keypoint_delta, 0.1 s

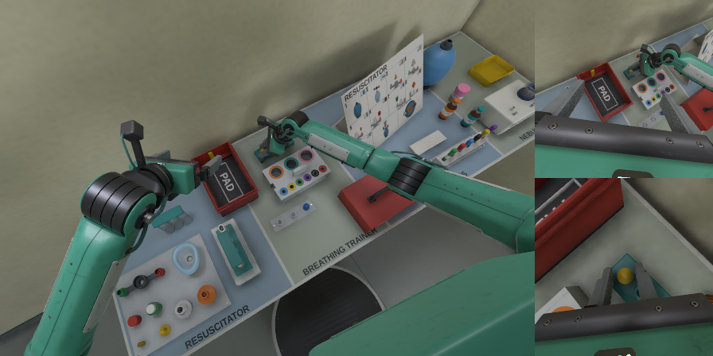R -61 850 501, -57 82 3, 5 0 100, 32. L -187 473 263, 17 68 71, 98 -7 -18, 110. Base. Camera 895, -4 91 41, 100 5 0

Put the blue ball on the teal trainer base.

R501493499 L500500500500500500500500500 B500500500
